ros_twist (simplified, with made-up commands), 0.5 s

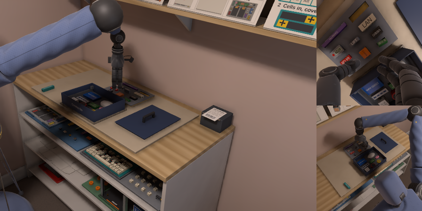R 770 -114 104, 1 1 -100, -53 -85 -1, 48, tips 0 -36 177, 15 35 178, -15 34 178. Base. Camera 12 -1432 782, 55 69 -47, 80 -59 7

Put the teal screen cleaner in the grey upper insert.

twist: {linear: {x: -0.165, y: 0.164, z: 0.007}, angular: {x: -0.01, y: 0.01, z: -1.32}}
gripper: {position: 0.048}
thumb: {thumb_x: 0.000, thumb_y: 0.000, thumb_z: 0.000}
index: {index_x: 0.000, index_y: 0.000, index_z: 0.000}
middle: {middle_x: 0.000, middle_y: 0.000, middle_z: 0.000}
cmd_vel: {linear: {x: 0.000, y: 0.000}, angular: {z: 0.000}}
